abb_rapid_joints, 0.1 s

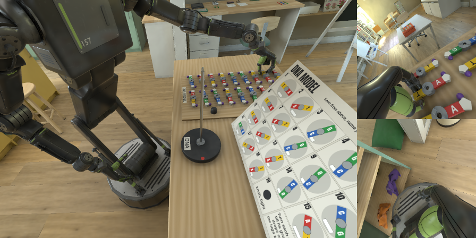R joints -34 17 -16 75 69 -20 39, 121 -143 545, 10 87 -48, 43 -47 -77, 96, tips 15 -12 123, 21 106 124, 4 106 125, -13 107 122, -28 104 102. L joints 37 50 -30 55 44 -47 30, 569 560 825, 5 -7 -100, -84 -55 -1, 19, tips 15 -29 124, 24 -63 126, 7 -63 126, -10 -40 66, -21 -39 60. Torso joints 461. Base. Camera 620 -331 1307, -41 57 -71, 85 52 -8
T_ROB_R: MoveAbsJ [-34.2,17.4,-15.5,75.1,68.8,-20.2,38.6], vmax, fine, tool0;
T_ROB_R: g_MoveTo 96.0;
T_ROB_R: Set_thumb [15.0,-12.1,123.1];
T_ROB_R: Set_index [21.1,105.7,124.2];
T_ROB_R: Set_middle [4.0,106.3,125.3];
T_ROB_R: Set_ring [-12.5,106.7,121.6];
T_ROB_R: Set_little [-28.1,104.4,102.2];
T_ROB_L: MoveAbsJ [37.2,50.4,-30.0,54.6,44.2,-47.3,29.6], vmax, fine, tool0;
T_ROB_L: g_MoveTo 19.3;
T_ROB_L: Set_thumb [15.1,-29.0,124.3];
T_ROB_L: Set_index [23.8,-63.4,125.8];
T_ROB_L: Set_middle [6.7,-63.1,125.8];
T_ROB_L: Set_ring [-10.0,-40.1,66.3];
T_ROB_L: Set_little [-21.1,-39.3,59.9];
Set_torso [461.3];
Set_base [0.0,0.0,0.0];

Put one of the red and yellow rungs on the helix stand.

T_ROB_R: MoveAbsJ [-34.3,17.3,-15.5,75.1,68.7,-20.2,38.7], vmax, fine, tool0;
T_ROB_L: MoveAbsJ [37.6,50.3,-30.1,54.1,44.5,-47.4,29.0], vmax, fine, tool0;
T_ROB_L: g_MoveTo 0.0;
T_ROB_L: Set_thumb [15.1,-33.0,124.3];
T_ROB_L: Set_index [23.6,-57.2,125.5];
T_ROB_L: Set_middle [6.6,-57.1,125.8];
T_ROB_L: Set_ring [-10.0,-40.2,65.5];
T_ROB_L: Set_little [-21.6,-39.3,60.0];
Set_base [0.0,-0.2,0.0];
